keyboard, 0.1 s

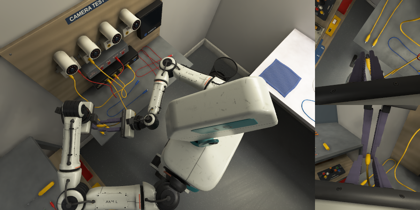R -240 847 193, -94 34 -1, -1 0 100, 28. L -271 842 194, 0 100 0, 1 0 100, 12. Base. Camera 1038, 4 94 34, 100 -4 0

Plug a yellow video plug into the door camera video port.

R> x28 L> x12
